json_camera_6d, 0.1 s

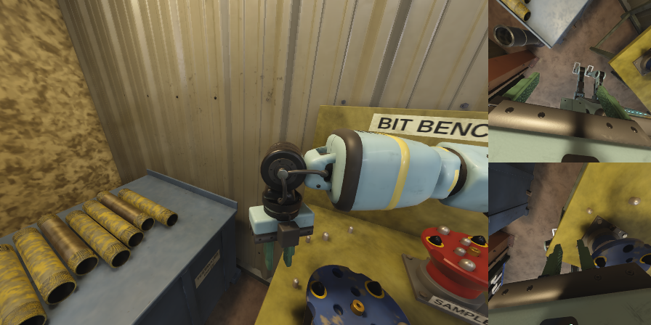R 71 202 336, 2 95 30, 98 -8 17, 29. L -296 45 114, 0 91 41, 100 0 0, 110. Base. Head 0 24. Camera 471, 0 -91 -41
{"right": {"position": [0.071, 0.202, 0.336], "rotation": [-0.184, -0.293, 0.938, 0.983, -0.079, 0.168], "gripper": 0.029}, "left": {"position": [-0.296, 0.045, 0.114], "rotation": [0.000, -0.411, 0.912, 1.000, 0.000, 0.000], "gripper": 0.110}, "base": [0.000, 0.000, 0.000], "head": [0.000, 0.423]}

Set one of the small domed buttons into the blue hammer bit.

{"right": {"position": [0.090, 0.222, 0.359], "rotation": [-0.333, -0.241, 0.912, 0.941, -0.143, 0.306], "gripper": 0.029}, "left": {"position": [-0.296, 0.045, 0.114], "rotation": [0.000, -0.411, 0.912, 1.000, 0.000, 0.000], "gripper": 0.110}, "base": [0.000, 0.000, 0.000], "head": [0.000, 0.423]}
